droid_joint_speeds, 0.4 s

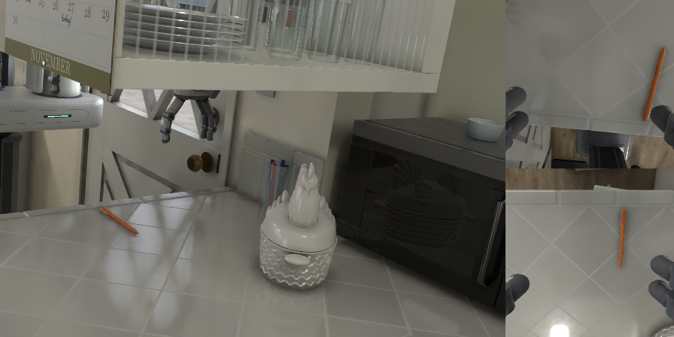R joints -11 113 191 0 -113 -79, 603 -65 1218, 0 0 -100, 1 100 0, 103, tips 0 -61 145, 12 59 147, -12 59 147. L joints 0 103 228 0 -103 90, 684 170 1121, 0 0 -100, 0 -100 0, 105, tips 0 61 146, 12 -61 147, -12 -61 147. Torso joints 715. Camera 1768 -738 1436, -66 70 -26, 70 71 13

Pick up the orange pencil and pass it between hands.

[-0.10, -0.35, -0.013, 0.00, 0.36, 0.12, 0.40, 0.000, 0.021, 0.001, 0.000, -0.038, -0.014, 0.000, -0.038, -0.014, 0.00, 0.00, 0.000, 0.00, 0.00, 0.00, 0.22, 0.000, 0.003, 0.001, 0.000, 0.010, 0.000, 0.000, 0.010, 0.000, 0.000]
